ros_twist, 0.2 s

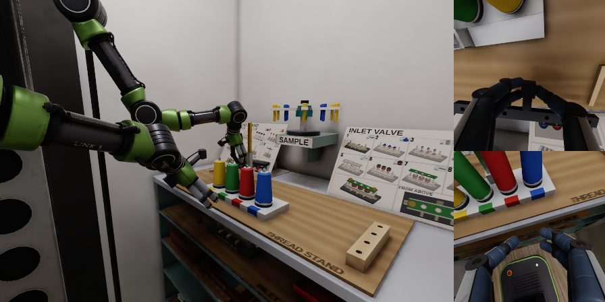R 277 -161 88, 62 -9 -78, -19 -98 -4, 32, tips 0 -25 146, 12 24 147, -12 24 146. L 597 38 101, 15 -19 -97, 22 96 -15, 16, tips 0 15 145, 12 -17 146, -12 -17 146. Base. Camera -43 -630 327, 63 75 -18, 76 -64 -1

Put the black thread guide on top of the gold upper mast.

right_twist: {linear: {x: 0.000, y: 0.000, z: 0.000}, angular: {x: 0.00, y: 0.00, z: 0.00}}
right_gripper: {position: 0.032}
right_thumb: {thumb_x: 0.000, thumb_y: 0.000, thumb_z: 0.000}
right_index: {index_x: 0.000, index_y: 0.000, index_z: 0.000}
right_middle: {middle_x: 0.000, middle_y: 0.000, middle_z: 0.000}
left_twist: {linear: {x: 0.011, y: 0.014, z: 0.071}, angular: {x: -0.67, y: -0.37, z: 0.70}}
left_gripper: {position: 0.001}
left_thumb: {thumb_x: 0.000, thumb_y: 0.000, thumb_z: 0.000}
left_index: {index_x: 0.000, index_y: 0.000, index_z: 0.000}
left_middle: {middle_x: 0.000, middle_y: 0.000, middle_z: 0.000}
cmd_vel: {linear: {x: 0.000, y: 0.000}, angular: {z: 0.00}}
